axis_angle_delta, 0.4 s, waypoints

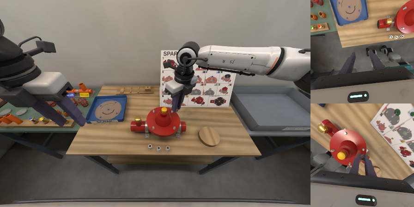R 479 -104 166, -1 0 -100, 56 -83 -1, 18. L 329 270 278, 0 0 -100, 0 -100 0, 55. Base. Head 0 48. Camera 149 0 564, 67 0 -74, 0 -100 0

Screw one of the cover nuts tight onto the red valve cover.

right position: 1.9 1.1 -2.8; rotation: 0.00 -0.16 0.99 6.0; gripper: 0.0
left position: 0.0 0.0 0.0; rotation: -0.89 -0.05 0.45 0.1
